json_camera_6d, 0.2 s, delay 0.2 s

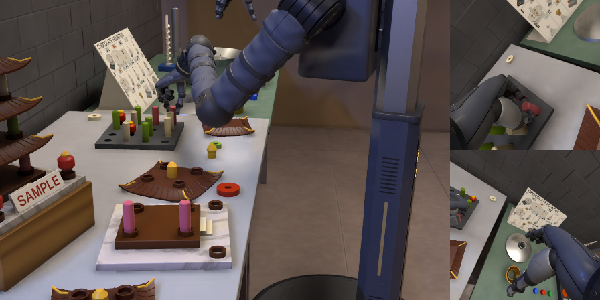R 35 -425 1858, -1 94 33, -95 -11 30, 96, tips 15 -12 123, 21 106 124, 4 106 125, -13 107 122, -28 104 102. L -158 -123 1761, 0 94 34, 88 16 -44, 6, tips 15 -32 125, 15 -61 126, 6 -45 64, -10 -41 58, -22 -41 53. Base. Camera 540, 0 -94 -34
{"right": {"position": [0.035, -0.425, 1.858], "rotation": [-0.322, 0.315, -0.893, -0.947, -0.113, 0.302], "gripper": 0.096, "thumb": [0.015, -0.012, 0.123], "index": [0.021, 0.106, 0.124], "middle": [0.004, 0.106, 0.125], "ring": [-0.013, 0.107, 0.122], "little": [-0.028, 0.104, 0.102]}, "left": {"position": [-0.158, -0.123, 1.761], "rotation": [0.472, -0.295, 0.831, 0.882, 0.159, -0.444], "gripper": 0.006, "thumb": [0.015, -0.032, 0.125], "index": [0.015, -0.061, 0.126], "middle": [0.006, -0.045, 0.064], "ring": [-0.010, -0.041, 0.058], "little": [-0.022, -0.041, 0.053]}, "base": [0.000, 0.000, 0.000]}

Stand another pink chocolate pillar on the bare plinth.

{"right": {"position": [0.036, -0.425, 1.858], "rotation": [-0.323, 0.316, -0.892, -0.946, -0.112, 0.303], "gripper": 0.096, "thumb": [0.015, -0.012, 0.123], "index": [0.021, 0.106, 0.124], "middle": [0.004, 0.106, 0.125], "ring": [-0.013, 0.107, 0.122], "little": [-0.028, 0.104, 0.102]}, "left": {"position": [-0.158, -0.134, 1.756], "rotation": [0.472, -0.295, 0.831, 0.882, 0.159, -0.444], "gripper": 0.000, "thumb": [0.016, -0.041, 0.122], "index": [0.016, -0.053, 0.123], "middle": [0.006, -0.044, 0.065], "ring": [-0.010, -0.042, 0.058], "little": [-0.021, -0.041, 0.053]}, "base": [0.000, 0.000, 0.000]}
